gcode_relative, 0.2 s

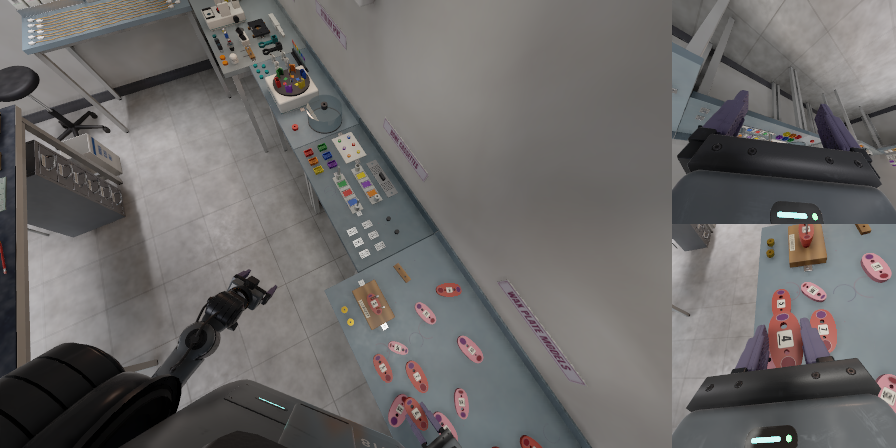R 28 -301 119, 49 61 -62, 78 -63 0, 45. L 230 291 183, 44 5 -90, 19 97 15, 94. Base. Camera 213 18 984, 34 11 -93, 32 -95 0

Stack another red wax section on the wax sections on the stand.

T1 G91 G1 X37.4 Y26.7 Z21.3 A0.4 B-0.1 C-0.9 S35.0
